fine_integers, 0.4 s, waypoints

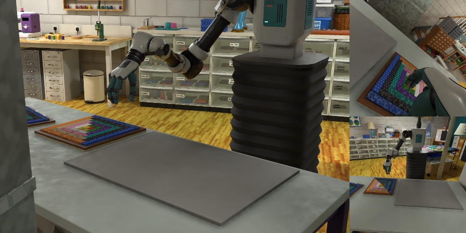R 494 -387 950, 8 -1 -100, 99 -14 8, 65, tips 15 6 125, 24 87 125, 6 87 125, -10 41 65, -21 39 59. Base. Camera 1683 589 1316, -81 -52 -27, -54 84 0
49356,-38738,95004,23259,20162,765,6531,1482,640,12464,2357,8675,12543,630,8666,12537,-1005,4071,6526,-2119,3941,5934,0,0,0

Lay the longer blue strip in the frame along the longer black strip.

49903,-35769,98106,23713,20560,-42,6530,1490,648,12467,2354,8694,12542,626,8683,12538,-1008,4010,6581,-2158,3934,5888,-8,1,-1
